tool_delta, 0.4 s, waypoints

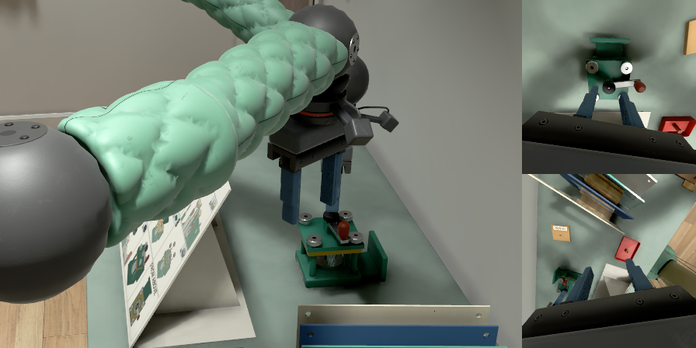R 73 533 938, 0 100 0, -72 0 -70, 58. L 133 699 1253, 0 100 0, -5 0 -100, 39. Camera 845, 1 46 89, 100 -2 0

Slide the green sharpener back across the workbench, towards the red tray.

R500500500 L500501470500500462516
